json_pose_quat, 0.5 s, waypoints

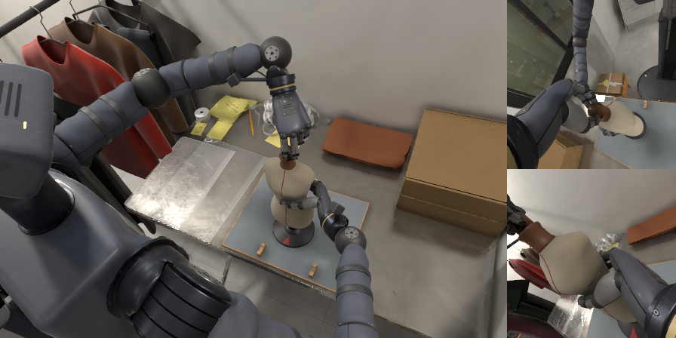R 494 -101 231, -19 97 -17, 98 19 1, 70, tips 15 4 124, 21 89 125, 5 88 125, -13 86 121, -28 106 101. L 497 -100 392, -1 0 -100, 66 75 -1, 20, tips 15 -29 124, 24 -64 125, 6 -64 125, -10 -43 56, -22 -42 51. Base. Camera 44 -444 1005, 45 47 -76, 59 -79 -14
{"right": {"position": [0.494, -0.101, 0.231], "rotation": [0.495, -0.485, -0.592, -0.411], "gripper": 0.070, "thumb": [0.015, 0.004, 0.124], "index": [0.021, 0.089, 0.125], "middle": [0.005, 0.088, 0.125], "ring": [-0.013, 0.086, 0.121], "little": [-0.028, 0.106, 0.101]}, "left": {"position": [0.497, -0.100, 0.392], "rotation": [0.003, -0.353, -0.936, 0.002], "gripper": 0.020, "thumb": [0.015, -0.029, 0.124], "index": [0.024, -0.064, 0.125], "middle": [0.006, -0.064, 0.125], "ring": [-0.010, -0.043, 0.056], "little": [-0.022, -0.042, 0.051]}, "base": [0.000, 0.000, 0.000]}

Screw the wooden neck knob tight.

{"right": {"rotation": [0.497, -0.486, -0.595, -0.404], "gripper": 0.055, "thumb": [0.017, 0.024, 0.124], "index": [0.021, 0.079, 0.125], "middle": [0.005, 0.082, 0.125], "ring": [-0.012, 0.083, 0.121], "little": [-0.028, 0.107, 0.101]}, "left": {"position": [0.497, -0.100, 0.394], "rotation": [0.003, -0.183, -0.983, -0.002], "gripper": 0.030, "thumb": [0.015, -0.023, 0.125], "index": [0.025, -0.071, 0.126], "middle": [0.006, -0.071, 0.126], "ring": [-0.010, -0.042, 0.056], "little": [-0.021, -0.041, 0.051]}}
